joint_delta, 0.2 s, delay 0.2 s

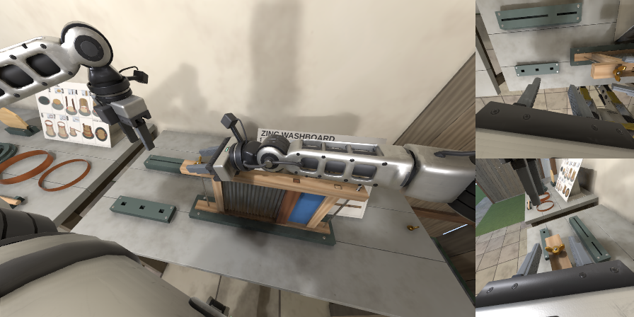R joints 84 3 -101 93 -86 14 -11, 345 252 280, -7 91 -41, 100 7 0, 54. L joints 105 92 -90 121 97 -103 24, 312 401 321, 0 0 -100, -8 -100 0, 55. Torso joints 467. Base. Head 24 45. Camera 115 33 583, 65 29 -70, 41 -91 0

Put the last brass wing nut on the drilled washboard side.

R553565525546534553536500 L479455505528505522782500 B500500500
